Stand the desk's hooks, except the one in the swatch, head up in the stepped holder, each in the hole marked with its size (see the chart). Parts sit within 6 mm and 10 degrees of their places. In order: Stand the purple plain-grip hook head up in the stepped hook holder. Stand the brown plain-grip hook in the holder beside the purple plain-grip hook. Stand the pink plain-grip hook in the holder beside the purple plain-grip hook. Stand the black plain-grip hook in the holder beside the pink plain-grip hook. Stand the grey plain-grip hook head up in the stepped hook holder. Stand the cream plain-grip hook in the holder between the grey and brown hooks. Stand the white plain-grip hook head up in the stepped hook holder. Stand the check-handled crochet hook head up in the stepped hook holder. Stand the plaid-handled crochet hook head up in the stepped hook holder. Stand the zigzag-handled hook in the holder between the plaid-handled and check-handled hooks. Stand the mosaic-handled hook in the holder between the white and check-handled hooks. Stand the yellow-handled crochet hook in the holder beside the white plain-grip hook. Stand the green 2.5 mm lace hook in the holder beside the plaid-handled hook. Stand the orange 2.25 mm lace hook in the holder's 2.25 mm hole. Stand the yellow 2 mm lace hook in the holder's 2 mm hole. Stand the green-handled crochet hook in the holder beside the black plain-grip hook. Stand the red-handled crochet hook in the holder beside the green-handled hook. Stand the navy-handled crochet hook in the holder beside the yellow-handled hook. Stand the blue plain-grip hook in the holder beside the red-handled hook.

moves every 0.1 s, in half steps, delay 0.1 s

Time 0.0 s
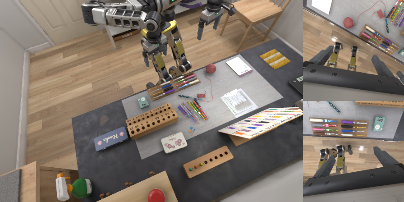C561 R492649397500600500420500439110e424592421 L562637426500600500420500439110e606599480

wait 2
L496500499501498504500
L488500501500494508500
L480502501499492513500e505500503
L471502500498488517500e505496505
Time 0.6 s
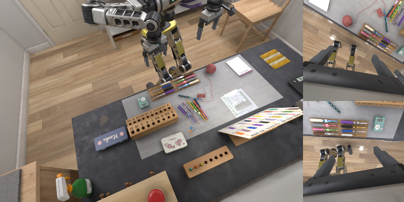C561 R492649397500600500420500439110e424592421 L560637426496600500422497437110e606599480

L463500500499484523500e505498505
L455496500502480528500e505500505
L447492500504476534500e508502506
L440486499505470540500e510504506
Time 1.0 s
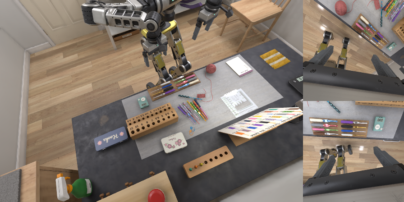C561 R492649397500600500420500439110e424592421 L551636426478598499432484428110e607599481

L436480500508466545500e512504508
L432470499513462550500e512502509
L430460498518458553500e512504509
L431448495525454558500e515506511
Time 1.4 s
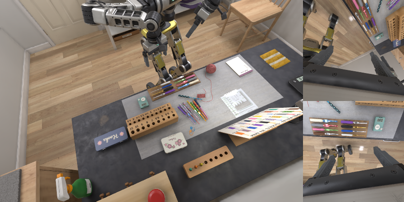C561 R492649397500600500420500439110e424592421 L537631426448585496462472412110e610599483

L436436490533450562500e515506513
L443426484538446567500e518506514
L456418477545444570500e518506516
L470410468554444574500e518506516
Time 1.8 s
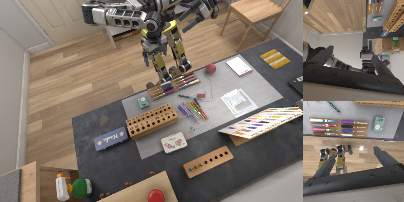C561 R492649397500600500420500439110e424592421 L524617423417555487508489401110e613600486

L488406458560444576500e518510516
L506408447567444579500e518510516
L527416438574444584500e519508518
L550428429579444587500e519506520
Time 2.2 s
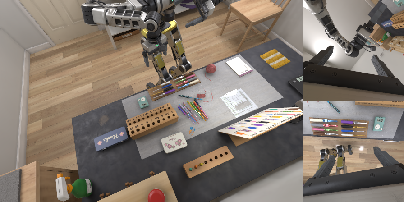C561 R492649397500600500420500439110e424592421 L523598414407515466537548420110e616601489

L572444428580446589500e519508522
L585458440571448584500
L589464469553452572500
L592464498537452555500
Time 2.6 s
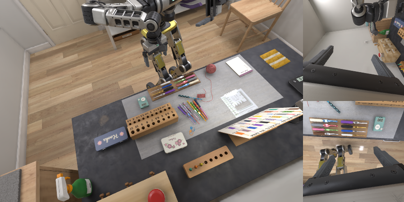C561 R492649397500600500420500439110e424592421 L538587400427489433511595472110e620603494

L610476496536448549500e528494549
L638500475546442557500e522496542
L658534466556438565500e516498533
L659556478561436568500e513496532
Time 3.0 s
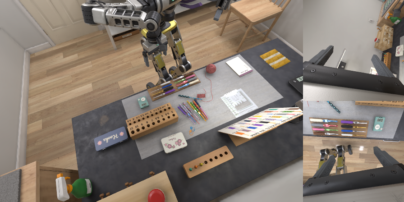C561 R492649397500600500420500439110e424592421 L564584397464492407475597501110e626602504

L648574501561438568500
L635586525560440564500
L617594545559442560500
L597596564558444555500
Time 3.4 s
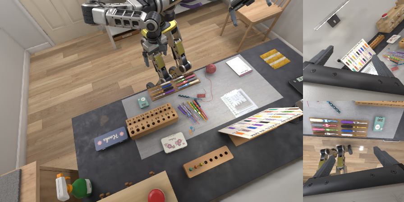C561 R492649397500600500420500439110e424592421 L594600399504528404428568517110e629602511

L575592579557448551500
L556586592558452546500
L539576598554456541500
L527566602553460535500
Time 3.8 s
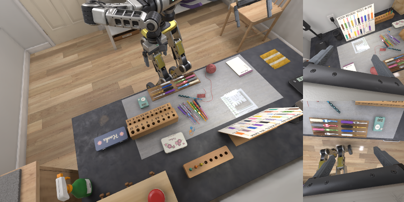C561 R492649397500600500420500439110e424592421 L609619417518568429405531506110e631601517

L515554603550466532500
L507542601548470530500
L501530596545474525500
L498522589541478519500
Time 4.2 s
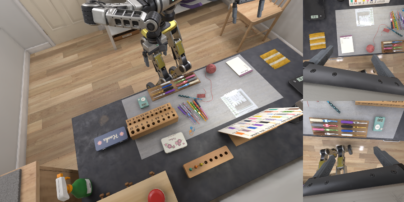C561 R492649397500600500420500439110e424592421 L612630438513591461401509489110e632601522

L495514579537482516500
L493508569532486515500
L493504561527488512500
L495500550523490509500
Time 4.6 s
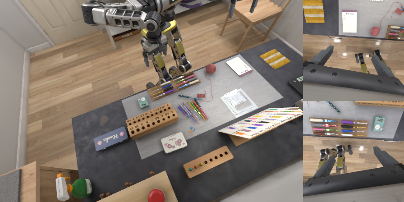C561 R492649397500600500420500439110e424592421 L611633455505599487403502477110e633601526

L497498540518494506500
L498498527513496505500
L498500517509498504500
hold
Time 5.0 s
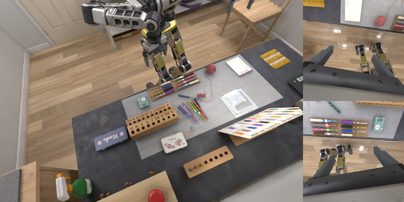C561 R492649397500600500420500439110e424592421 L610632463500600499404500473110e633601527

L500500502
hold
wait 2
B500500497
B499500491
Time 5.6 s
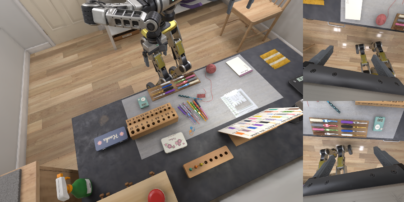C561 R492649397500600500420500439110e424592421 L610632463500600500404500473110e633601528

B498500482
B496500474
R498500500 L498500498 B495500465
B494500457
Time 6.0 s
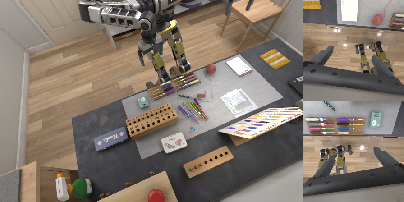C561 R486649399500600500418500443110e419592425 L607633459500600500403500478110e633601522

R498500500 B494500450
B493501444
B492501437
L500500500 B491501431
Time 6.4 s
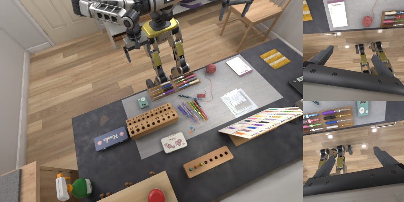C561 R466649407500600500409500458110e406593442 L595633446500600500400500494110e632601507

R498500500 B490500427
B490500423
B489501420
B489501417
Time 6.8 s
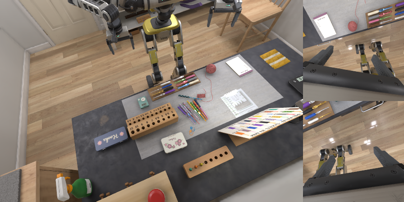C561 R441649423500600500402500479110e391593469 L576633432500600500401500516110e626601484

L500500500 B489501416
B489501416
B489501416
B489501417
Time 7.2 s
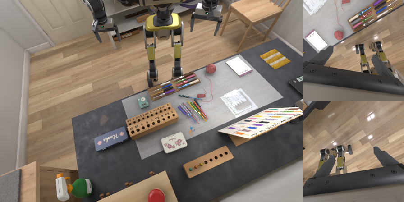C561 R419649447500600500400500503110e382593504 L552633422500600500408500540110e613601461

B490501419
B490501422
B491500426
B491500431
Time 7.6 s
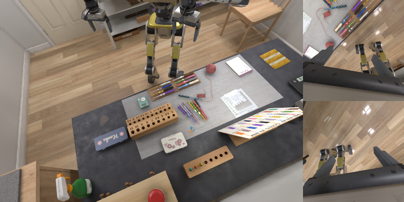C561 R405649471500600500403500524110e381593539 L530633419500600500419500558110e595601441

B492500437
B492501443
L502500500 B493501449
B494500456
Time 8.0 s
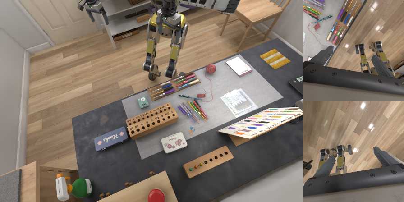C561 R397649497500600500410500544110e386593566 L508633420500600500433500574110e578601429

B496500464
R500500498 L500500500 B497500473
R502500498 L502500500 B498500481
B498500489
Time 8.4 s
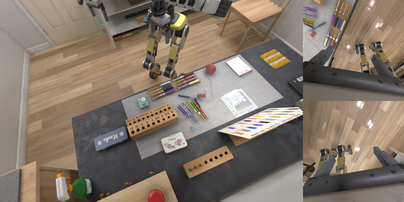C561 R395649510500600500415500553110e392593581 L498633422500600500441500580110e567601424

R500500498 L502500500 B501500498
B509500509
B521500520
B533501530
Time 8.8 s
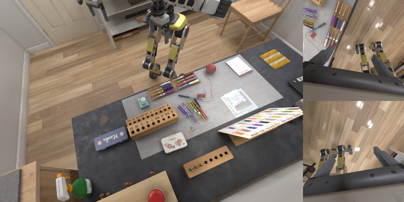C561 R394648507500600500415500552110e392592581 L498632421500600500440500580110e566601423

R499502496 B544502539
L502502498500498500500 B553502547
B559503554
B564503558
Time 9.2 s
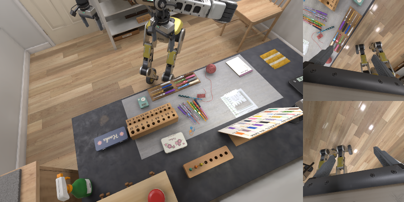C561 R389649476500600500409500542110e379592552 L503633403500600500430500572110e570601415

R502500498 B566504560
B567504561
B565504560
B561503557
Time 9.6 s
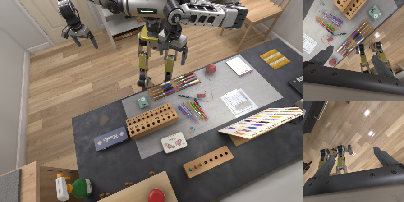C561 R388649430500600500403500525110e365592504 L513633379500600500419500558110e577601402

B555503551
B548502543
B538501535
R499500504 B527501525
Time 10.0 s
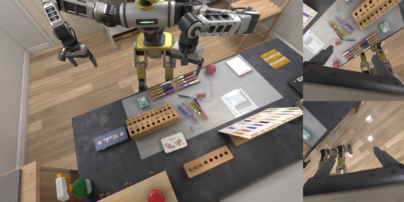C561 R393649397500600500401500512110e360592461 L524633362500600500412500547110e585601393

B516500515
R499498504 L498498502
hold
hold
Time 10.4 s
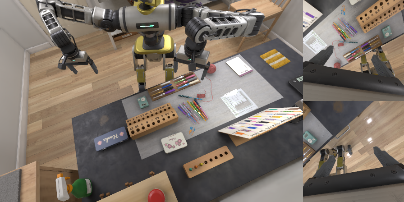C561 R396649384500600500400500507110e359592447 L528633356500600500409500542110e588601390

hold
hold
hold
hold
L467502497500506500500e479482488
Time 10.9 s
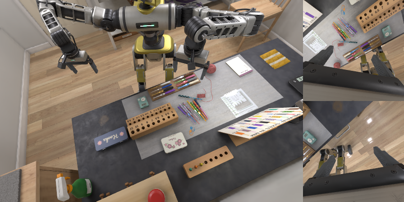C561 R395649385500600500400500507110e359592448 L528633357500600500409500542110e587601390

L433508495500512500500e455472473
L406520493500518500500e435480459
L397534491500520500500
L397550491500520500500
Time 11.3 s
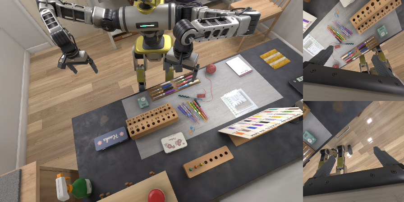C561 R395649385500600500400500507110e359592447 L519634356500600500412500548110e579597385

L402564494500520500500
L414578493500520502500
L424588493498520502500
L435596494498520500500
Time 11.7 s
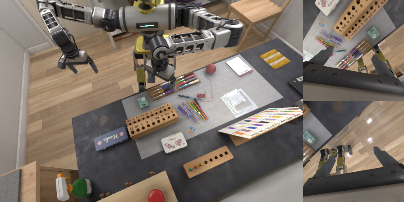C561 R395649385500600500400500507110e359592447 L497645354501600500420500560110e563601376

L444598496500518500500
L456592496500514502500
L469578497500512502500
L483546498
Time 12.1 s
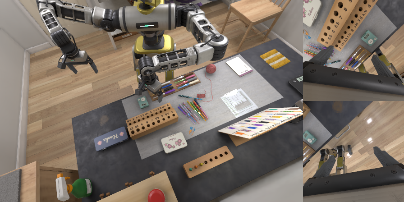C561 R395649385500600500400500507110e359592447 L483668353500600501430500571110e553612371

L494516499498502500500
hold
hold
hold
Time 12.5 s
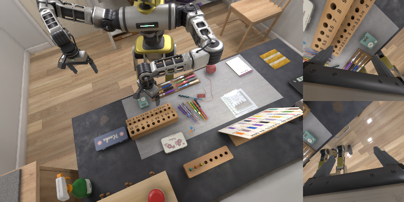C561 R395649385500600500400500507110e359592447 L481674353500600500432500574110e551615370

hold
L501506506505508493460
L502518516509516486460
L503538540515524476460
L508556562518530471460
